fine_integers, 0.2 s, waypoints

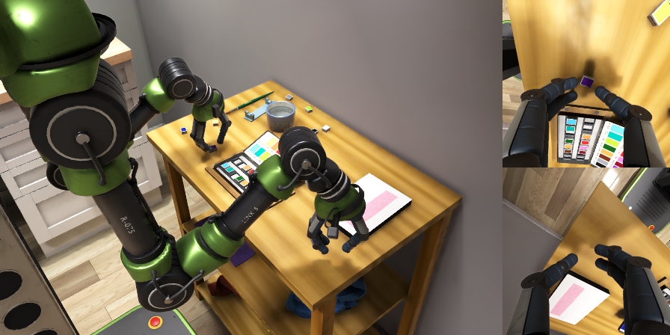R 424 -378 62, 0 0 -100, -65 76 0, 25, tips 0 -21 145, 12 21 147, -12 20 147. L 450 102 30, 0 0 -100, 100 3 0, 25, tips 0 22 145, 12 -20 146, -12 -20 146. Base. Camera -32 -770 771, 43 63 -65, 79 -61 -6
42420,-37791,6224,10863,-29461,-32,2465,0,-2125,14550,1151,2059,14686,-1152,2039,14692,44954,10225,2958,21805,22567,-19,2464,0,2170,14541,1151,-2003,14634,-1151,-2004,14634,0,0,0

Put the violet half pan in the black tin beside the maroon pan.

42419,-37798,6222,10863,-29461,-33,2468,0,-2193,14540,1152,2047,14691,-1152,2052,14687,44962,10296,2204,21911,22479,-24,2466,0,2178,14503,1151,-2011,14642,-1152,-2012,14642,11,-7,0
